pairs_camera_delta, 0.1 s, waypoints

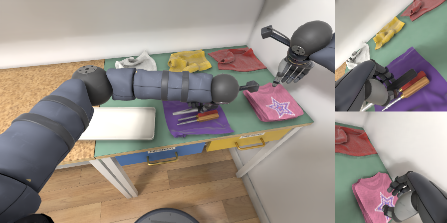R 395 -112 576, 0 62 79, 74 -53 42, 30, tips 15 24 124, 21 69 125, 4 69 126, -12 70 122, -28 72 109. L 126 -15 607, 0 62 78, 19 77 -61, 13, tips 16 -34 125, 22 -61 125, 4 -61 124, -12 -58 121, -28 -59 109. Base. Head 5 52. Camera 1343, 0 -62 -79

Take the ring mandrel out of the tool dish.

R: position x=-1 y=+1 z=-1 rotation rx=+0.0 ry=-0.5 rz=-0.7 grip=+1 thumb thumb_x=+0 thumb_y=+0 thumb_z=+0 index index_x=+0 index_y=+0 index_z=+1 middle middle_x=+0 middle_y=+0 middle_z=+0 ring ring_x=+0 ring_y=+0 ring_z=+0 little little_x=+0 little_y=+0 little_z=+0 | L: position x=+9 y=+5 z=+11 rotation rx=+0.3 ry=-1.5 rz=-2.2 grip=-11 thumb thumb_x=+0 thumb_y=-23 thumb_z=-9 index index_x=-1 index_y=+13 index_z=-5 middle middle_x=+0 middle_y=+4 middle_z=-2 ring ring_x=-1 ring_y=+3 ring_z=-1 little little_x=+0 little_y=+0 little_z=+0 | base forward=-1 left=+0 turn_left=+0.0 | head pan=-0.6 tilt=-0.4
